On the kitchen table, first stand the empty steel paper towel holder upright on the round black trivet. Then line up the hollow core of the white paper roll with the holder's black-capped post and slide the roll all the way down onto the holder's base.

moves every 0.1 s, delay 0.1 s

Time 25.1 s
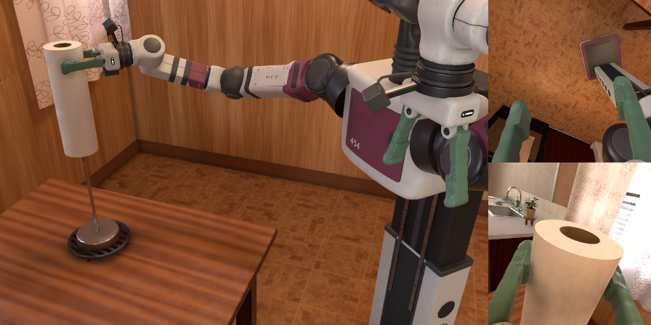C531 R393597531408500462462499592081e498621559 L559588383500600500460500592100e618543383

R499544500
R499544500
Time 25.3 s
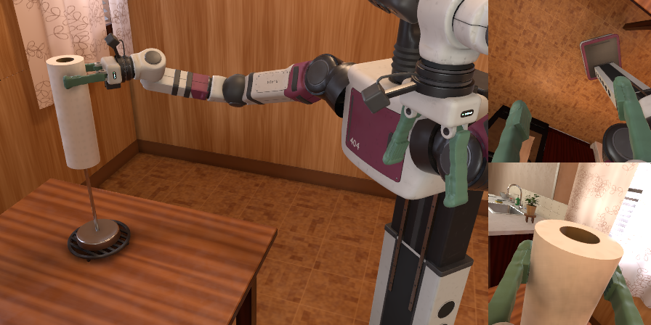C531 R394606531408500461461499592082e500626558 L559588383500600500460500592100e618543383

R498544500
R498544500
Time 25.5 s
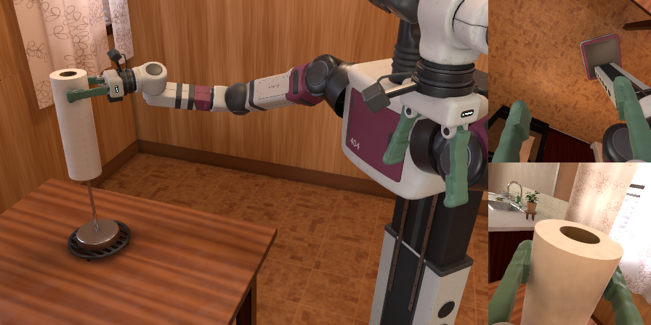C531 R394615531408500461461499592082e501631556 L559588383500600500460500592100e618543383

R499544500
R499544500
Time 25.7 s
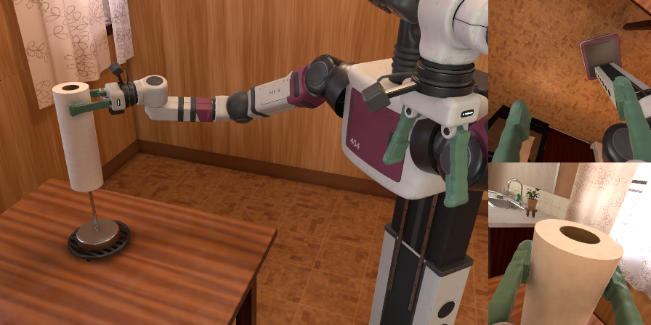C531 R394624531408500461461499592082e502636554 L559588383500600500460500592100e618543383

R499544500
R499544500
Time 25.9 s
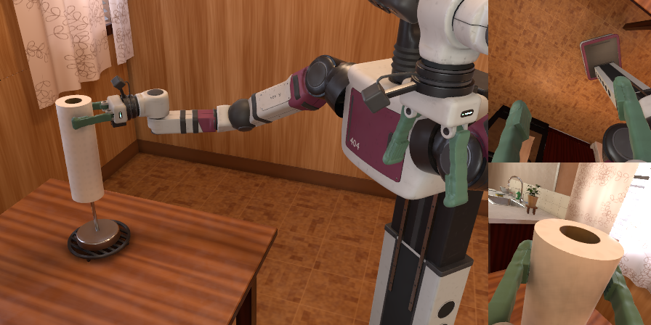C531 R394633531408500461461499592082e503641551 L559588383500600500460500592100e618543383

R499544500
R499542499
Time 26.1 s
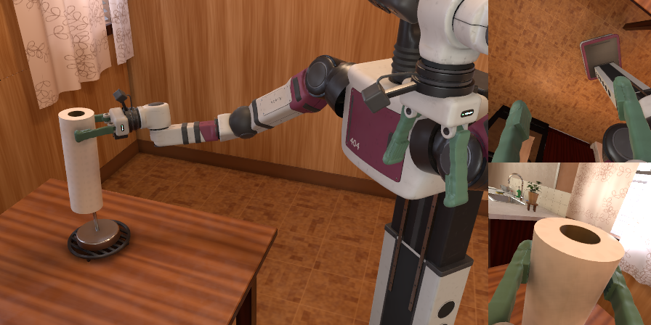C531 R393642531408500461461499592081e504644547 L559588383500600500460500592100e618543383

R499540500
R500533500
